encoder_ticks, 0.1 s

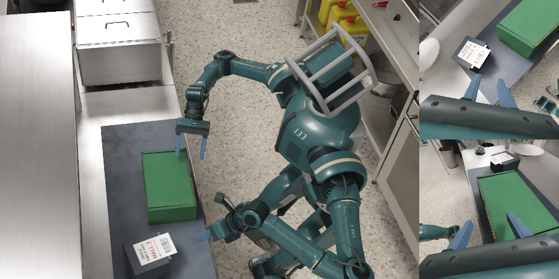R joints 59 53 -56 120 -90 56 -27, 441 -70 125, 24 75 -62, 97 -17 17, 74. L joints 84 80 -72 126 -99 64 -13, 460 275 163, 58 -26 -77, -76 -52 -40, 36. Torso joints 372. Base. Camera 695 1098 1525, -18 -65 -74, -98 21 5
2723,2648,1410,3408,1028,2680,1735,74,3003,2957,1232,3485,918,2775,1895,36,372,0,0,2048

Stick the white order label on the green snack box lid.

2723,2648,1410,3408,1028,2680,1735,74,3044,2878,1164,3492,777,2833,1948,36,372,0,0,2048
